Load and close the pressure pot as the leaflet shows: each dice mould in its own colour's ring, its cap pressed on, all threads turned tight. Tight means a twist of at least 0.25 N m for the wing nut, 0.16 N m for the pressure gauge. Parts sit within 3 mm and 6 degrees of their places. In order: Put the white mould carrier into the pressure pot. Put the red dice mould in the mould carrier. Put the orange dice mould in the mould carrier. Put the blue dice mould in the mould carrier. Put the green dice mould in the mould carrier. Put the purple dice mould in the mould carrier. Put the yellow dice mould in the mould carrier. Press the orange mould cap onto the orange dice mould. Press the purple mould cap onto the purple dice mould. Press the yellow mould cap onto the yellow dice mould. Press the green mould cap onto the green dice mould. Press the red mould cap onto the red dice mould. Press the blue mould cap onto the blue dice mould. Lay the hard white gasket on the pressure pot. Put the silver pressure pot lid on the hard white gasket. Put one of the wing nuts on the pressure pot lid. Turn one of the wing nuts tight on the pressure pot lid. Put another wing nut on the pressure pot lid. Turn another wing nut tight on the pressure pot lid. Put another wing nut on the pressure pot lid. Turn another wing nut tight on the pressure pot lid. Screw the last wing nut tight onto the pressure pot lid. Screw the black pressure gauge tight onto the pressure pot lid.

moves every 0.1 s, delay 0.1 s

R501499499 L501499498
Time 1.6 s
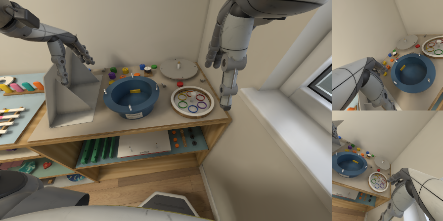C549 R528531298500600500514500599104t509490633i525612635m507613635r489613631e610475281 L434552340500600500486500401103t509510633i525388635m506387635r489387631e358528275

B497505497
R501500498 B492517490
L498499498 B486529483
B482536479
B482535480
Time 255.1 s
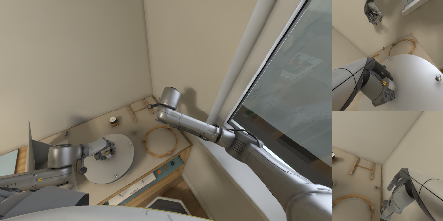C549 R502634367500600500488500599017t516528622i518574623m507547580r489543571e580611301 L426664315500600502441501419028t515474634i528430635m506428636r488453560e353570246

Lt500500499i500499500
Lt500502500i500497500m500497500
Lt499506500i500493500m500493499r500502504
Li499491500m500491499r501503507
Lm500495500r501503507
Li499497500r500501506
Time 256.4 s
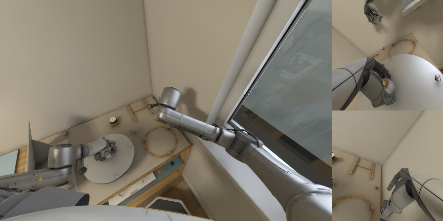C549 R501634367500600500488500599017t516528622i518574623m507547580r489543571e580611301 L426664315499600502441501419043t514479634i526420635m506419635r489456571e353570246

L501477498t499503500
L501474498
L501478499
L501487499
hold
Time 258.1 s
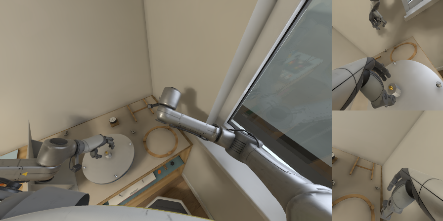C549 R501634367500600500488500599017t516528622i518574623m507547580r489543571e580611301 L426654314499600502441501419048t513482634i526417635m506417635r489456571e352550259

Le504491515
Le502492511
hold
hold
hold
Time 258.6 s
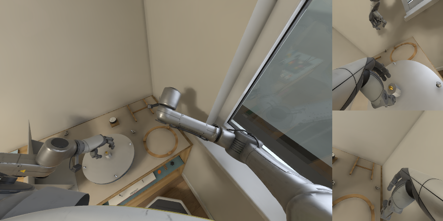C549 R501634367500600500488500599017t516528622i518574623m507547580r489543571e580611301 L426654314499600502441501419048t513482634i526417635m506417635r489456571e353545265

Li500499500
Lt499505501i498494502m500507497
Lt498514501i496484502m499520484
Lt496522500i494481500m499531465
Lt497522498i494480497m501526453
Li495487497m501513465
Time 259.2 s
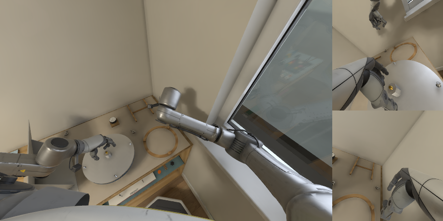C549 R501634367500600500488500599017t516528622i518574623m507547580r489543571e580611301 L426654314499600502441501419065t510504634i520395636m506450598r489456571e353545265

Lm501501485
Lm500500495
hold
Lt500498501i499503501
L496497501500497500500t501493501i499509502
L489495505500494500500t502490501i500512501
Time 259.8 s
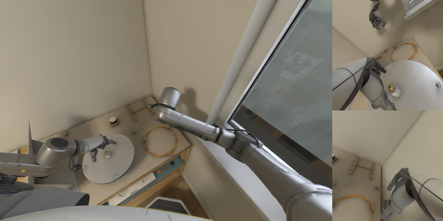C549 R501634367500600500488500599017t516528622i518574623m507547580r489543571e580611301 L426654314499600501441501419071t509509633i516390635m506453580r489456571e353545265

L481499509501489501500t502489500i500512500
L473504512501484501500t501490500i500510500
L469507514500482501500t502491500i500509500
L468508515500481501500t502490500i500510500
L469508515501481502500t502490500i500510500
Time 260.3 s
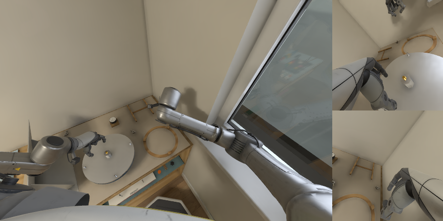C549 R501634367500600500488500599017t516528622i518574623m507547580r489543571e580611301 L413655321498600501465500406044t512492634i516409636m506453580r489456571e353543263

L469507514501481502500t502490500i500511500
L469507514500481502500t501491500i500505500e501503505
L468507514500481501500t501492500i500505500
L468508515501481501500t499503500
L468509515501481502500t500491498i501517497m500500498r500500498
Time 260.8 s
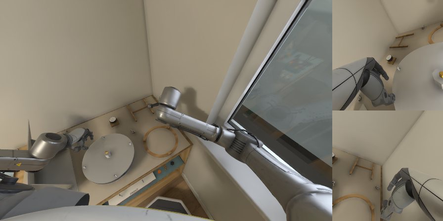C549 R502634367500600500488500599017t516528622i518574623m507547580r489543571e580611301 L394659330497600500500500400024t514478634i516421636m506453580r489456571e353544264

L469509515500481502500t500499500i500502500m500500501r500500501
L469509515500482502500t501496500i500498500m500500501r500500501
L469510515500482502500t500500501
L469510515500481502500
L469510515500481502500
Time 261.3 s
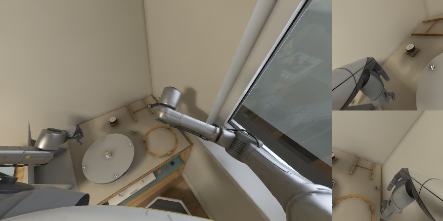C549 R502634367500600500488500599017t516528622i518574623m507547580r489543571e580611301 L377665339495600498535500406020t514475634i517424635m507453580r489456572e354549266

L469510514499481502500
L469510515499481501500e505514515
L469509515500481501500
L469509516500481502500
L469510515499482502500
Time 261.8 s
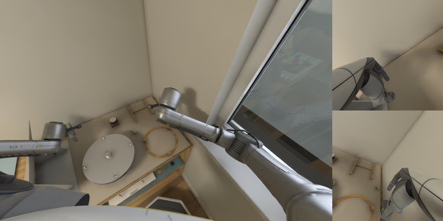C549 R502635367500600500488500599017t516528622i518574623m507547580r489543571e580611301 L359673347496600495566499425020t514475634i517424635m507453580r489456572e355557271

L469510515499482502500
L469509515499481502500
L469509515499481502500
L469510516500481502500
L469510516500482502500
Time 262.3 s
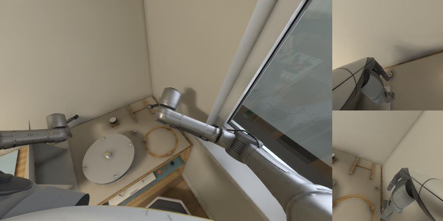C549 R502635367500600500488500599017t516528622i518574623m507547580r489543571e580611300 L341679355497600491588499453020t514475634i517424635m507453580r489456572e359567279

L469509515499482502500e519526527
L475507513499484501500e520523526
L483504510500489501500e517520521
L490501505500494502500
L497500501
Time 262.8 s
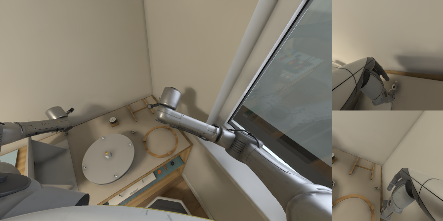C549 R502634366500600500488500599017t516528622i518574623m507547580r489543571e580611300 L327683362499599490598499479020t514475634i517424635m507453580r489456572e368578289

hold
hold
L501498499500500500500
hold
hold
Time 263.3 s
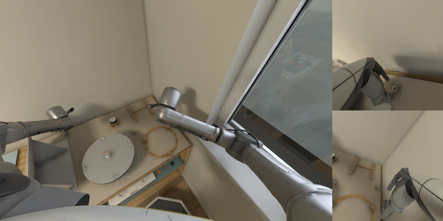C549 R502634366500600500488500599017t516528622i518574623m507547580r489543571e580611301 L326683363498599489598500480020t514475634i517424635m507453580r489456572e369580291

hold
L501506499t501496500i500501500
L501514499t501494500i499504500
L501517498t501494500
L501514499t501495500i500504500
L501507499t501496500i500504500
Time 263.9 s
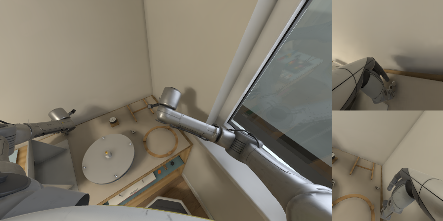C549 R502634366500600500488500599017t516528622i518574623m507547580r489543571e580611301 L326688363498599489598499480013t515469634i516426635m507453580r489456572e372584292

L501500498t501496500i500504500
Lt501495500i500505500
Lt501495500i500505500
Lt501495500i501506500
L502499498t501495500i501507500
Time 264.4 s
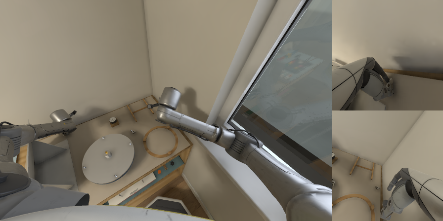C549 R502634366500600500488500599017t516528622i518574623m507547580r489543571e580611301 L326690363498599489598500480005t516463635i516430636m507453580r489456572e373586293

Lt500500499i501508500
Lt500497499i501508498r500500499
Lt501492497i502511496m500500497r500500497
Lt501490497
L502498499t501489497i501510497m500500496r500500497
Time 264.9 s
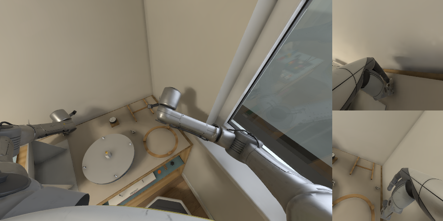C549 R502634366500600500488500599017t516528622i518574623m507547580r489543571e580611301 L326690363498599489598500480002t517462634i517433636m507453579r489456570e373586293

L503487499t501490497m500500497r500500497
L504474498500502500500t501490498i501511497m500500497r500500497
L506461497501506500500t501491498m500500497r500500497
L509453495500510500500e478458486
L510450495500512500500t501490497m500500497r500499497e480456485
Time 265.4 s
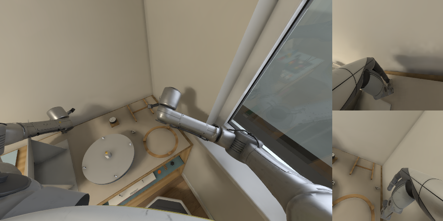C549 R502634366500600500488500599017t516528622i518574623m507547580r489543571e580611300 L328678362497599490596501474002t516462635i516433636m507452574r489456565e364572287

L511450496500512499500e484458485
L511450496499512499500t501490497m500500497r500499497e488457485
L511448497499512499500e490460486
Re499500501 L511449496500513499500t501490497m500500497r500499498e492461483
L511449496500513499500
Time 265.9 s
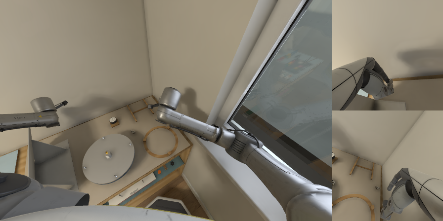C549 R502634366500600500488500599017t516528622i518574623m507547580r489543571e580611300 L333652361494599491588501452002t517461635i516433636m507452570r489455561e357549277

L511448496500512499500
L512449496499512499500
L512450496499512499500
L511453496500512499500
L508461497500510499500
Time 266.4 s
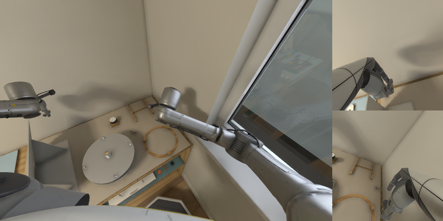C549 R502634366500600500488500599017t516528622i518574623m507547580r489543571e580611301 L338628360493599492576500435002t517461635i516433636m507452568r489454560e356532269

L506473497500506500500
L504485498500503500500
hold
hold
hold
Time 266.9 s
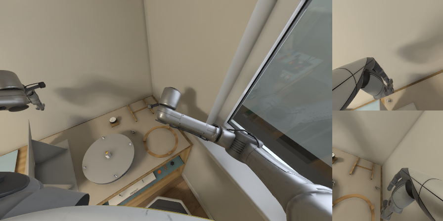C549 R502634367500600500488500599017t516528622i518574623m507547580r489543571e580611301 L341617359492599493569500428002t517461635i516433636m507452568r489454560e357524264

B500500501
B497503509
B492508524
B486514540
B482518554
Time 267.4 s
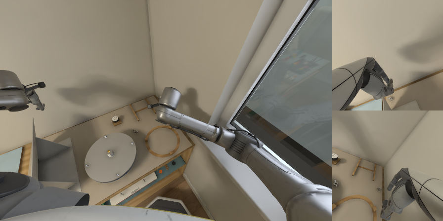C549 R501635366499600500488500599017t516528622i518574623m507547580r489543571e578611299 L340616359492599492569500428002t517461635i516433636m507452568r489454560e355524263

B479520562
B478521565
B479520563
B481518556
B485514543
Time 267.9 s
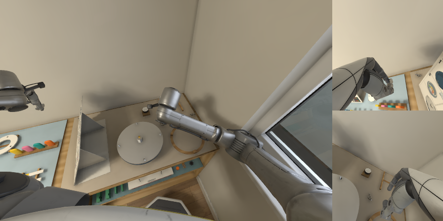C549 R502634366500600500488500599017t516528622i518574623m507547580r489543571e582611301 L341617359492599493569500428002t517461635i516433636m507452568r489454560e358524264

B491509528
B496504514
B498505513
B496511525
B492518541
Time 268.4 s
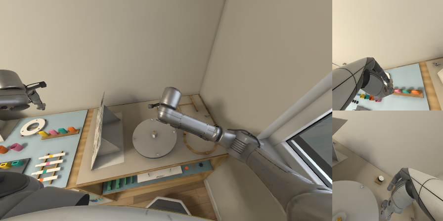C549 R502634367500600500488500599017t516528622i518574623m507547580r489543571e580611301 L341616360492599493569500427002t517461635i516433636m507452568r489454560e356524265

B488524554
B487528563
B486528566
B487526562
B489523554
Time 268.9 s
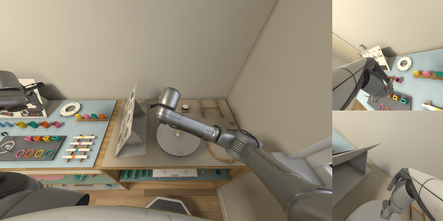C549 R502634366500600500488500599017t516528622i518574623m507547580r489543571e581611301 L341617359493599493569500428002t517461635i516433636m507452568r489454560e359524264

B492517541
B495510525
hold
hold
hold
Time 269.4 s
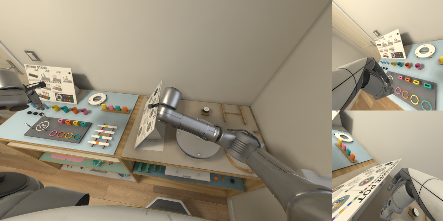C549 R503634367500600500488500599017t516528622i518574623m507547580r489543571e582611301 L342617360492599493569500428002t517461635i516433636m507452568r489454560e358524265

hold
hold
R511502494500501500500 L512500498500504500500
R527507490500503500500 L529499500500509500500
R542511487500504500500 L545498502500512500500
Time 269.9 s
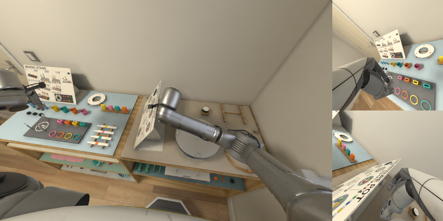C549 R504635366500600500489500599017t516528622i518574623m507547580r489543571e582612300 L343617359492599493567500426002t517461635i516433636m507452568r489454560e357524264

R550513485500504500500 L554498502500514500500
R552514485500504500500e539507475 L556500502500516500500
R550513485500505500500e538505474 L553500502500516500500
R549513484500505500500e536504472 L552501502500516499500
R549514484500504500500 L552501502500516499500
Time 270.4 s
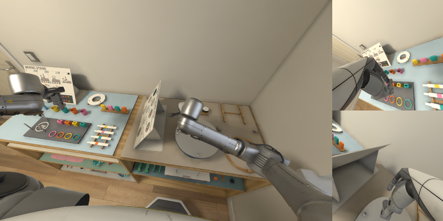C549 R531643358499600501498499600017t516528622i518574623m507547580r489543571e605617283 L372617362489599496542500409002t517461635i516433636m507452568r489454560e356527267

R550514484499504499500 L553500503500516499500
R551514484499505499500 L555500503500516499500
R551514484500505500500e532496467 L555500502500516500500
R551514484500505500500e532493466 L554500502500516500500
R550514484500505500500e529492466 L554500502500516499500
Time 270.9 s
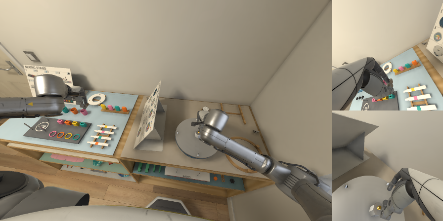C549 R555650351500600500505500600017t516528622i518574623m507547580r489543571e620617267 L398618364489599498516500401002t517461635i516433636m507452568r489454560e356534274

R550514484500505500500 L554500502500516499500
R551514485500504500500 L553500503500516500500e508521527
R551514485500504499500 L554500503500516500500t501489496i501509497m500499499r500499500
R551514484500505499500 L554501502500516499500
R550514484500505500500 L554501502500516499500
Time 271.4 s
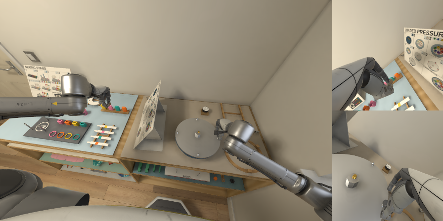C549 R583658343500600500514500599017t516528622i518574623m507547580r489543571e635612248 L427618366489599502485500401002t517461635i516433636m507452568r489454560e360546287

R549514484500505500500e518484471 L553500502501516499500
R547513485501505500500e516483474 L553500502501516500500
R538510488501504500500e511487480 L553500502500516500500
R527507491e506493487 L553500503500516499500
R514503495e502497494 L553500503500516499500
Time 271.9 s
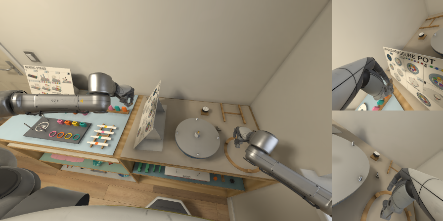C549 R608665335500600500522500597017t516528622i518574623m507547580r489543571e644604232 L457619368490599505456500410002t517460634i516432636m507451567r489453560e370557304

L552500502500516499500
R500499499500501499500 L551500503501515499500e532507530
L552502502500515499500e536507530
R499499499500500500500 L552505502500516500500
L551510502501516500500
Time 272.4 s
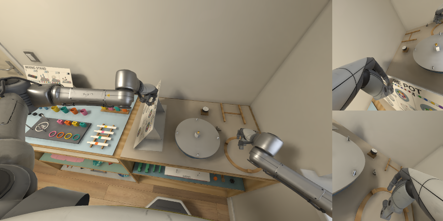C549 R611666334500600500523500597017t516528622i518574623m507547580r489543571e644603230 L486620370492599507432500427002t517460634i516432636m507451567r489453560e388563321

L548516502501515499500
L546520502500514499500
L545523502500514499500
L546524502501514499500
L546523503501514499500e541510513
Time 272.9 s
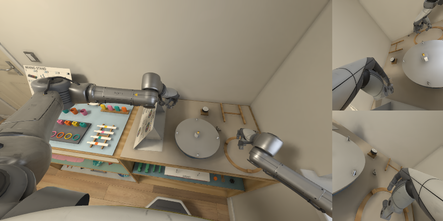C549 R611667334500600500523500597017t516528622i518574623m507547580r489543571e644603230 L513630372494599509414499450002t517460634i516432636m507451567r489453560e409571332

L545523502500514499500e543507512
L545523503500514499500e545507510
L545524503501513499500t501491497i502511497e548506508
L545523502501513499500
L542521502501513499500
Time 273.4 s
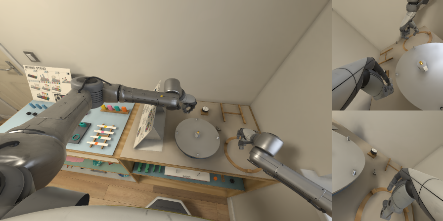C549 R611666334500600500523500597017t516528622i518574623m507547580r489543571e644603230 L539643374496599510403499474002t517460634i516432636m507451567r489453560e434574338

L533517502501511499500
L523511502501507499500
L511506500500503499500
hold
hold
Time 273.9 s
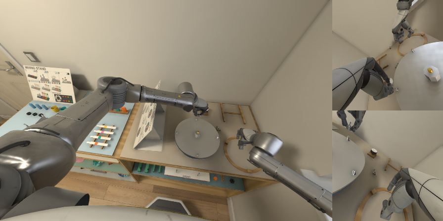C549 R611666334500600500523500597017t516528622i518574623m507547580r489543571e643603230 L556652375499599511400500491002t517460634i517432636m507451567r489453560e452575339

L497499500501500499500
hold
hold
hold
hold
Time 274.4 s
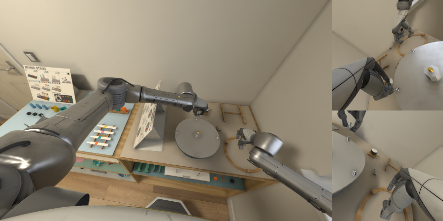C549 R611666334500600500523500597017t516528622i518574623m507547580r489543571e644603230 L556652375500599511400501491002t517460634i517432636m507451567r489453560e452576339

hold
R498498499 L497499498
R497498499 L496499498
hold
L498499499
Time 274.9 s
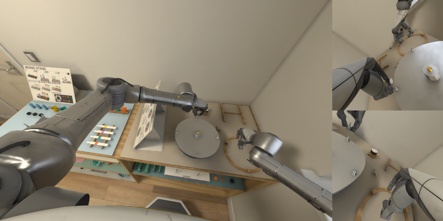C549 R610666334500600500523500597017t516528622i518574623m507547580r489543571e643603230 L555652375500599511400501491002t517460634i517432636m507451567r489453560e451576339

hold
hold
L499510500
L499520501
L499519500
L499513499500500500500
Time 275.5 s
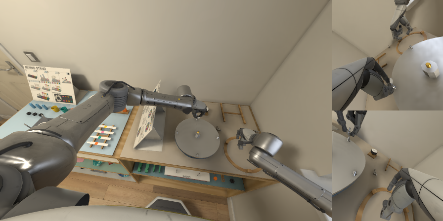C549 R610666334500600500523500597017t516528622i518574623m507547580r489543571e643603230 L555658376500599511400500491002t517460634i517432636m507451567r489453560e453579338

L499506498
hold
hold
hold
L498502499
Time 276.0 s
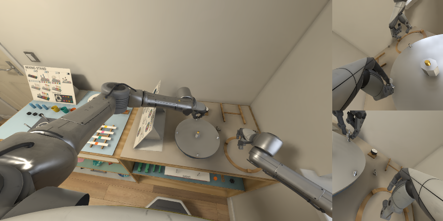C549 R610666334500600500523500597017t516528622i518574623m507547580r489543571e644603230 L556660376500599511400501492002t517461634i517433636m507451567r489453560e454580337

hold
hold
L498499499
L498495499
L499495499
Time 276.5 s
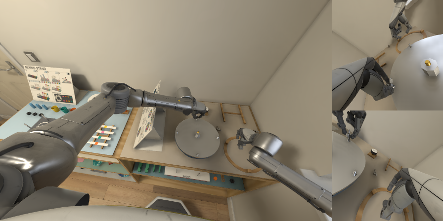C549 R610666334500600500523500597017t516528622i518574623m507547580r489543571e643603230 L555659376500599511400500492002t517461634i517433636m507451567r489453560e453580337

hold
hold
L499499498
L499502499
L499504499
L499504499
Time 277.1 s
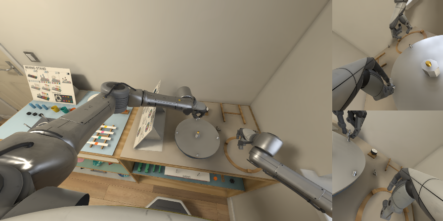C549 R610666334500600500523500597017t516528622i518574623m507547580r489543571e643603230 L556659376499599511400500492002t517461634i517433636m507451567r489453560e454580337

L498504499
L498502499
hold
hold
L498500498
